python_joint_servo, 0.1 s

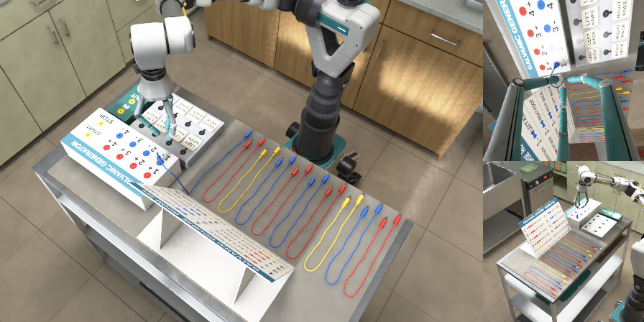R joints 113 27 -83 79 100 -102 -90, 693 -122 232, 8 5 -100, -80 60 -3, 21, tips 0 -17 199, 15 8 199, -15 8 200. Torso joints 276. Base. Camera 1077 501 1157, -41 -36 -84, -67 74 1
arm.servo_j([1.966, 0.476, -1.451, 1.377, 1.749, -1.783, -1.564])
arm.gripper.move(0.021)
arm.move_thumb(0.000, -0.017, 0.199)
arm.move_index(0.015, 0.008, 0.199)
arm.move_middle(-0.015, 0.008, 0.200)
torso.move(0.276)
base.move(0.000, 0.000, 0.000)

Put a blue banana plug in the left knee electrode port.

arm.servo_j([2.022, 0.519, -1.467, 1.545, 1.868, -1.807, -1.368])
arm.move_thumb(0.000, -0.016, 0.199)
arm.move_index(0.015, 0.009, 0.199)
torso.move(0.275)
